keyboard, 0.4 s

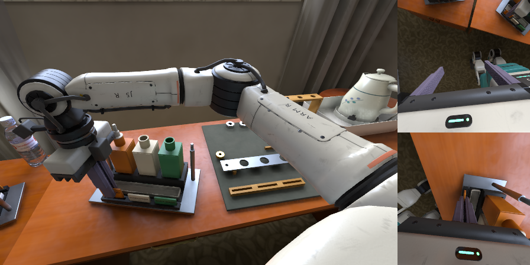R -219 373 252, 5 100 -1, 12 0 99, 4. L -367 64 -81, 0 100 0, 83 0 56, 128. Base. Head -34 37. Camera 431, 0 61 79, 100 0 0

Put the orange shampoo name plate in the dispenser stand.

R> d1 f3 w2 i1 x4
